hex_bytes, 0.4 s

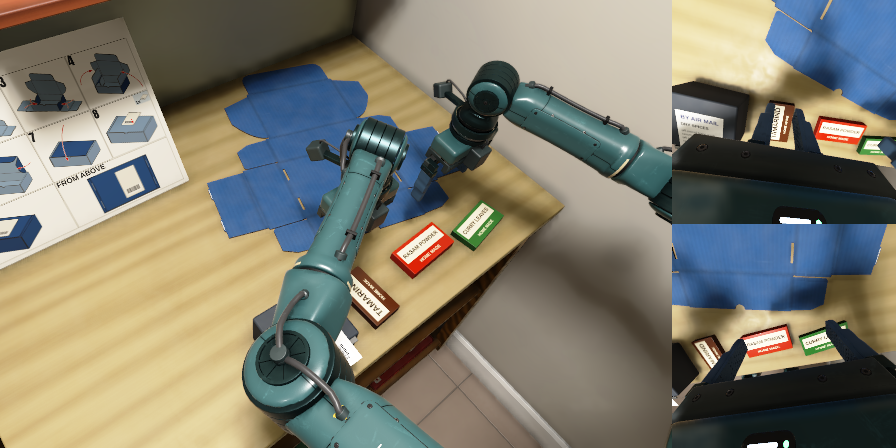R 268 633 578, -5 100 5, 76 1 65, 110. L 97 641 450, -5 100 5, 77 1 64, 26. Base. Camera 758, 10 80 59, 99 -13 0

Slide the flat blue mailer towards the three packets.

7F18038F48008008000007F18018E9800800800C3F800800800
